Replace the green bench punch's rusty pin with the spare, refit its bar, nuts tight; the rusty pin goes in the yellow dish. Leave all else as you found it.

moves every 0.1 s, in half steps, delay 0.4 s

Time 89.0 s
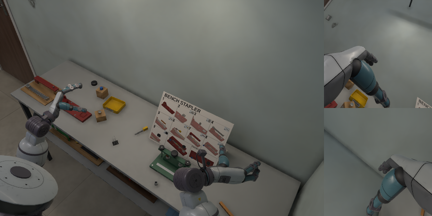C546 R575722394547528584586509449119t521486652i530630654m506630655e545781280 L395748501591518538528541413119t521513652i530370654m506370654e314850415

hold
R500494500e500514516 L500494500
R500482498e494532544 L500482500e512488498
R498466498e489540567 L498466500e521474495
R498452500e485530579 L498450498e523460495
R498442500e484518587 L500442498e522454503
R500440502502500498500e483508582 L500440500e520452505
R500448502e483500570 L500446500500500500500e514454502
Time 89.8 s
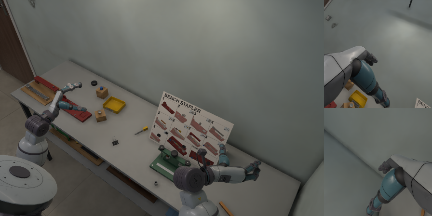C546 R575719394547528584586509449119t521486652i530630654m506630655e545783283 L395745501591518538528541413119t521513652i530370654m506370654e315849415

R500456502e482494558 L500454500e510458497
R500458500e483490554 L500458500e509460495
R500458500e480490556 L500458500e511460495
R502458502e478490558 L500458500e509460495
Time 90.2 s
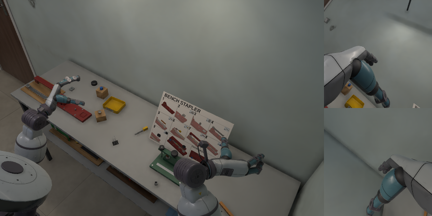C546 R575708393547528584586509449119t521486652i530630654m506630655e542787300 L395734501591518538528541413119t521513652i530370654m506370654e319840415

R502458502e473490567 L502460500e511460495
R500462502e466494576 L502464502e511462491
R500472502e455502577 L500474502e508466483
R499488504498500500500e456512575 Le506482483
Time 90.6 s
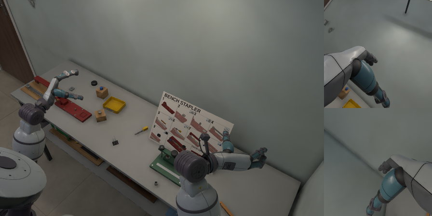C546 R575699393547528584586509449119t521486652i530630654m506630655e538786311 L395725501591517538528541413119t521513652i530370654m506370654e322831415

R502500502e471514551
hold
L502496500
hold
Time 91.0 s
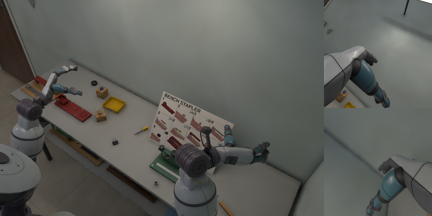C546 R575692394547528584586509449119t521486652i530630654m506630655e531785326 L395718501591518538528541413119t521513652i530370654m506370654e324823413

hold
B502501499
B509506493
B520514484
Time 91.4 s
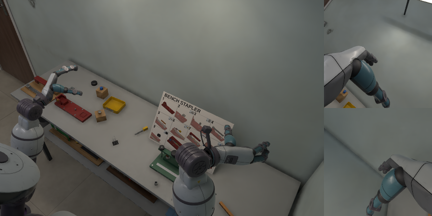C546 R576693394547529584586508449119t521486652i530630654m506630655e527787332 L395719501591517538528541413119t521513652i530370654m506370654e324823412

B532522475
B541528468
R498502512 B546531465
B547531464
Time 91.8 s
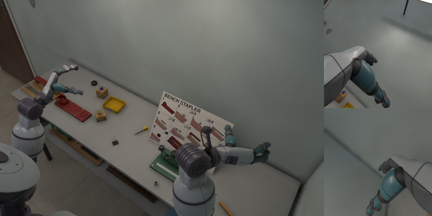C546 R576692393548528583585509448119t521486652i530630654m506630655e527787332 L397718502591517537527542413119t521514652i530370654m506370654e325823414

B543529467
B536524472
B525517480
B513509489
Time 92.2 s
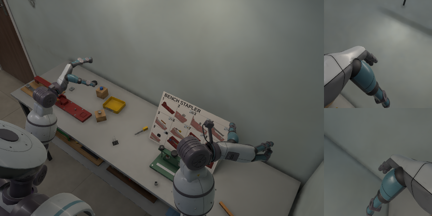C546 R580692396555528579580508441119t521486652i530630654m506630655e526787338 L411719521594517528519541411119t521514652i530370654m506370654e331823435

hold
hold
hold
hold
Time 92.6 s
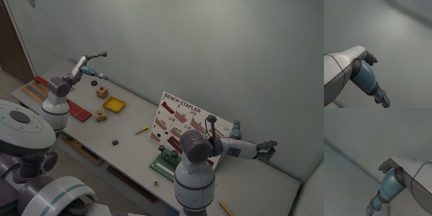C546 R584693398560529574576508435119t521486652i530630654m506630655e526787343 L425719534596518521512541410119t521514652i530370654m506370654e339823457

hold
hold
hold
hold
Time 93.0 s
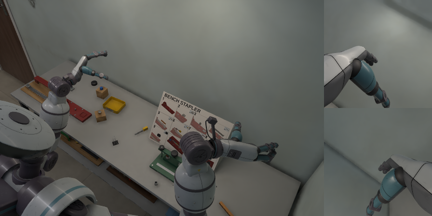C546 R583692395561528574576508435119t521486652i530630654m506630655e526787343 L425718532596517521512541410119t521514652i530370654m506370654e339823458

hold
hold
hold
Li501500500
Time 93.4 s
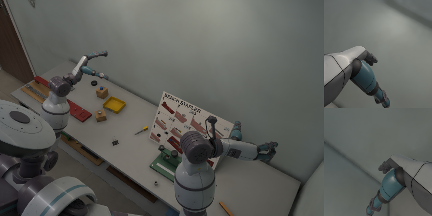C546 R584692396561528574576508435119t521486652i530630654m506630655e526787343 L425718533596517521512541410119t521514652i530370654m506370654e339823458

Li502500500m501500500
Li503500500m502500500
Lm503500500
hold
hold
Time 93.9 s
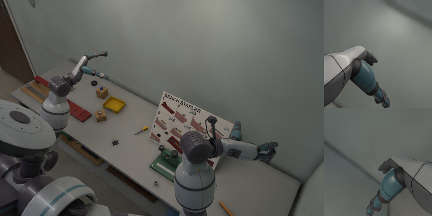C546 R584692396561528574576508435119t521486652i530630654m506630655e526787343 L425718533596517521512541410119t521514652i530370654m506370654e339823458

Li501500500
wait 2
Ri501500500
Ri502500500m501500500
Ri503500500m502500500
Rm503500500
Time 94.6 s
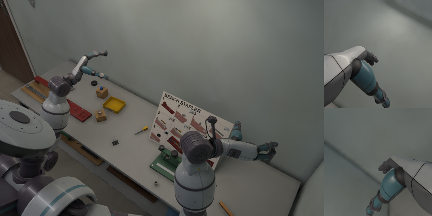C546 R584692396561528574576508435119t521486652i530629654m506630655e526787343 L425718533596517521512541410119t521514652i534371654m509370654e339823458

hold
hold
Ri501500500
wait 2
L504498499
L511494493502502500500
L522488487502506500500
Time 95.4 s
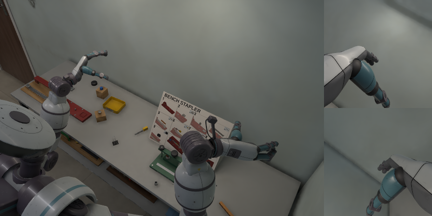C546 R584692396561528574576508435119t521486652i534629654m509630655e526787343 L425718533596517521512541410119t521514652i534371654m509370654e339823458

L531484478502508502500
L542478471504510503500e511484524
L551472462506512503500e512478530
L558468455506514503500e514474534
L566466446507516505500e519470537
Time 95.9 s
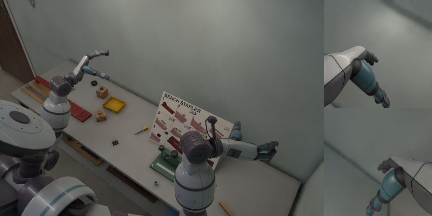C546 R584692396561528574576508435119t521486652i534629654m509630655e526787343 L428717531597517519510542410119t521514652i534371654m509370654e341822459

L571464439507518505500e523466541
L576462429509520507500e526462544
L579464422509522507500e526456548
L582466414511522510500e526450550
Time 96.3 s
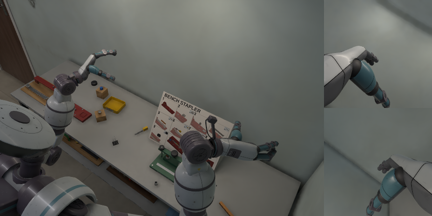C546 R584692396561528574576508435119t521486652i534629654m509630655e526786343 L438711523597519512502545411119t521514652i534371654m509370654e344818464

L581470408513524512500e525446552
L580472402514524514500e527440552
L576480397514524516500e527436552
L575488393514522516500e525432552
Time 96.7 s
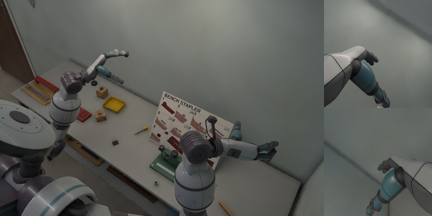C546 R584692396561528574576508435119t521486652i534629654m509630655e526786343 L454704508597524500487551415119t521514652i534371654m509370654e349811473

L571496392516522518500e523428554
L565506392517522520500e523424552
L558514397517520522500e522420549
L552524400517518522500e518418545
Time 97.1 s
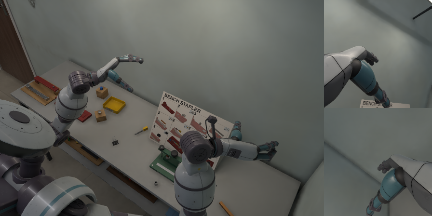C546 R584692396561528574576508435119t521486652i534629654m509630655e526786343 L470700488593534488469556423119t521514652i534371654m509370654e355799483

L547532407519516523500e516416543
L540542415519514525500e515414540
L532548426519512527500e511412538
L525552435519510527500e510410534
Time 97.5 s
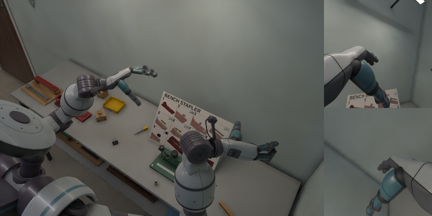C546 R584692396561528574576508435119t521486652i534629654m509630655e526787343 L483702467585549480451559435119t521514652i534371654m509370654e360784493

L519558446519508527500e506412531
L514562457519506527500e504414527
L508562469519504527500e501416524
L503562478517502524500e499418520
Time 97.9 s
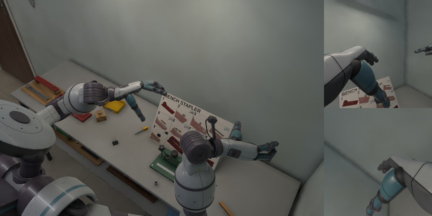C546 R584692396561528574576508435119t521486652i534629654m509630655e526786343 L491711450574565481436557448119t521514652i534371654m509370654e363768501

L500560488517500522500e496422518
L496558497515498522500e496428514
L494554503515498522500e496430512
L491552509513496520500e495436509
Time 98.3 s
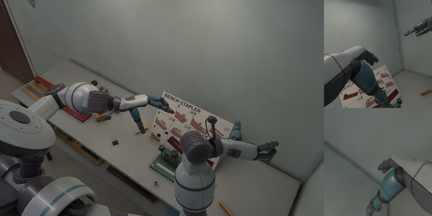C546 R584692396561528574576508435119t521486652i534629654m509630655e526786343 L493724442560579488425551457119t521514652i534371654m509370654e364751506

L488544513514496518500e493440507
L488540515512496516500e493446505
L488536517510496515500e496454503
L488532517508496513500e496460501
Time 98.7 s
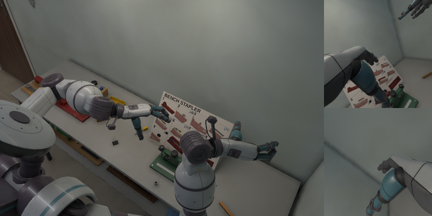C546 R584693396561528574576508435119t521486652i534629654m509630655e526787343 L491737442548588498419543461119t521514652i534371654m509370654e364736509

L490522517509496511500e496464501
L490518515507496509500e496472501
L490516511505496507500e496478501
L493510507503498504500e498484500
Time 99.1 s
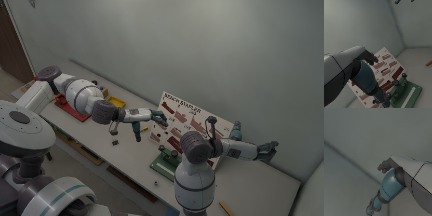C546 R584692396561528574576508435119t521486652i534629654m509630655e526787343 L488745445538592506416537462119t521514652i534371654m509370654e362726510

L497504504e498488500
hold
hold
hold
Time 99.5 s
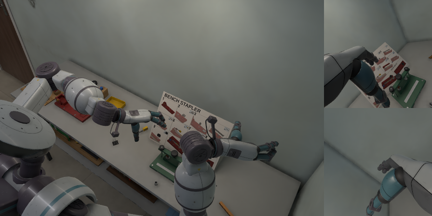C546 R584692396561528574576508435119t521486652i534629654m509630655e526787343 L486749448533594511415535461119t521514652i534371654m509370654e361720511

R487516506492496501500t500502501i500495501m500498500 L511520508499506506500t500498501i500505501m500502500
R472536516483492504500t500505501i500491501m500494500 L526540516498514514500t500495501i500509501m500506500
R452564530471488504500t500509501i500489500m500491500 L539560523497522522500t500491501i500511500m500509500
R441580536465486507500t500511501i500490500m500489500e490520468 L545566526495526524500t500489501i500510500m500511500
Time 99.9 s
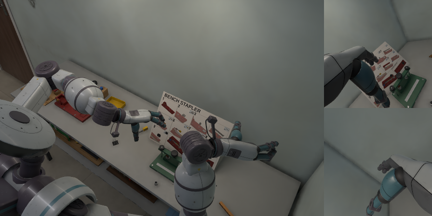C546 R584692396561528574576508435119t521486652i534629654m509630655e526786343 L486749448532594512414534461119t521514652i534371654m509370654e361718511

R449568532469488506500t500511501i500490500m500489500e494514471 L537554523495520520500t500488501i500510500m500511500
R465544520479490505500i500490500m500489500e498506482 L524534515496512512500i500510500m500511500
R476530513485492504500i500489500m500489500 L515520508499510508500i500511500m500511500
R476528511487492504500t500502498i500489500m500489500 L513520508499508508500t500499498i500511500m500511500
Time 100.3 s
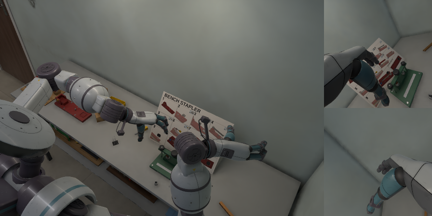C546 R576702400556540573579501439108t521492653i534618655m509623654e524789341 L491758451523597508407524471108t521508653i534382655m509377654e362720510

R478526513488494502500t500505499i500489500m500489500 L515522508499508508500t500496499i500511500m500511500e515496496
R478526515488494502500t500508499i500489500m500489500e512482457 L517524508499508508500t500492499i500511500m500511500
R476532517485494504500t500510500i500489500m500489500e534446400 L517524510499508508500t500490500i500511500m500511500
R467544518479490505500t500511500i500495500m500489500e544412365 L519532511497510510500t500489500i500505500m500511500
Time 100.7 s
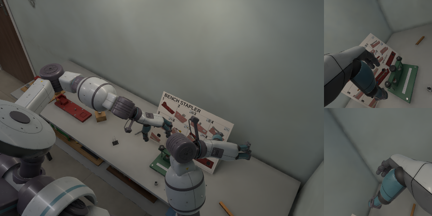C546 R569712404550552569583495444085t522502654i534605655m509609654e523791336 L496765454514599504403514480084t522497654i534395655m509391654e365722510

R457556522473488504500t500511500i500495500m500495500e541398372 L521542511497512510500t500489500i500505500m500505500
R450564530471486506500t500511500m500495500e536394400 L522548513498512512500t500489500m500505500
R445570535469484508500t500511500e532392428 L517544512499508508500t500489500
R443576537466484510500t500504499i500497499m500496499e533392452 L509540507499504504500t500490499i499507499m500507499
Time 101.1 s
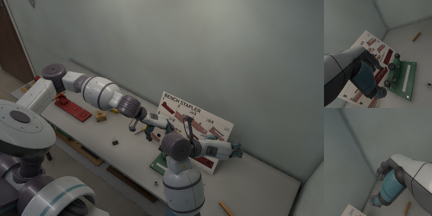C546 R564718408547559566585491448061t522511653i534592655m509595655e526787327 L499770456508600502401508485061t522488653i534408655m509405654e368722509

R443572535467484508500t500499500i500499500m500499500e529398476 L502530502500502502500t500501500i500501500m500501500
R450562530471486506500t500501500e525412491 L500516500t499500500i500499500
R456552526475488507500t500507500i500498500m500498500e522424505 Lt499500500
R461550523477488507500t502525495i499489498m500489497e519432511
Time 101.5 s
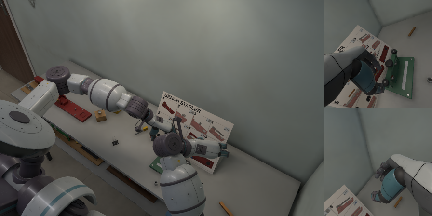C546 R553732413539573556590484459043t522525653i534588655m509589654e534767306 L502779458501600500400501492043t522475653i534412655m509411654e372724508

R462552525477488507500t500501500i500501500m500501500e518436519 Lt500498500
R460556527475488509500t499495501e519442527
R458558531475486509500e515446542
R459560533473484508500e514450546
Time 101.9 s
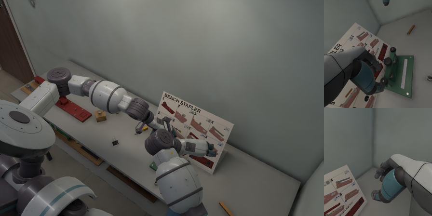C546 R543745419532584543593480470038t522528653i534586654m509587654e539749305 L502782458500600500400500493041t521474653i534412654m509412654e373726508

R474572543464474515500e512466544
R493582552457464522500e509488542
R511582552458458527500
R522576545466462526500 L500502500
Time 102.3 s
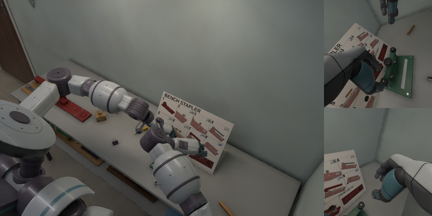C546 R535757424525592530596479481039t521528653i534588654m509588654e542737311 L503782458500600500400500493040t521472653i534412655m509412654e373726508

R520562529481476520500
R511552512493488509500
R502530500
hold
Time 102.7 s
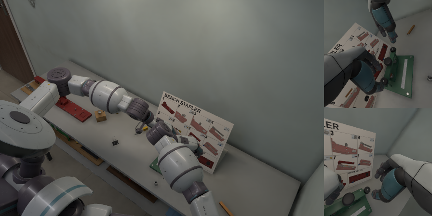C546 R533773433507600506599492509040t521528653i534588654m509589654e544734320 L502782458500600500400500493040t521472653i534412655m509412654e373726508

R500500500500500500500
hold
hold
R500514502500502500500t500502500 L500502500500520500500t500498500i500501500m500501500
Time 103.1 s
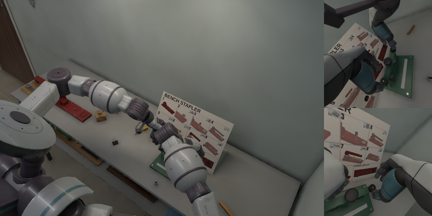C546 R535782435501600500598499518040t521528653i534588654m509589654e544737321 L502782458500600500400500493040t521472653i534412655m509412654e373727508

R498528502500504500500t500501500i500499500m500498500 L500504500500540500500t501491499i500504500m500504499e490498503
R498532502500506500500t500501500 L500506502500556500500t500498500i500501500m500501500e487490504
R500526502 L500508502500566500500t500501500
R500522500 L498508502498572500500i500499500
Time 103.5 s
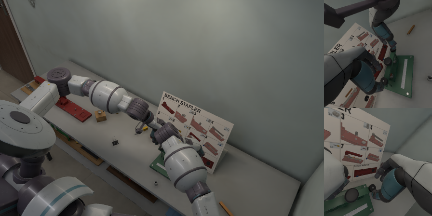C546 R535782435501600500598499517040t521528653i534588654m509589654e544737321 L502782458500600500400500494040t521472653i534412655m509412654e373727508

R500518500 L500508500498574500500e519526492
R500516500502502500500 L500508500498574500500e532524488
R500512500 L500508500500578502500e547530482
L498510500500586502500e562540474
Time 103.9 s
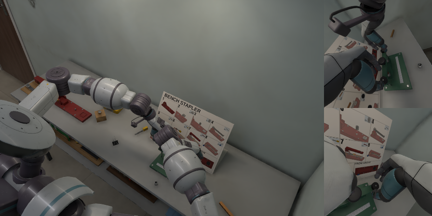C546 R535788435501600500599499515037t521529653i534587654m509587654e544739322 L502784458501600501406500534035t521469653i534413655m509414654e372726508

R502502500 L500512500500592502500e577534466
L500514498500592502500e588522459
L500518498499588504500e589514455
L500518498502580502500e582506457
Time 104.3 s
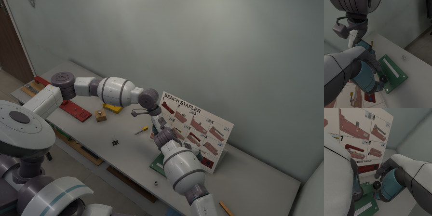C546 R534791435501600500599499514037t521529653i534587654m509587654e543740322 L502785459501600500436501577037t521471653i534413655m509413654e377732506

L500520498502568502500e572502459
L500518498502556502500e557496465
L500514500502542502500
L500508500502522502500
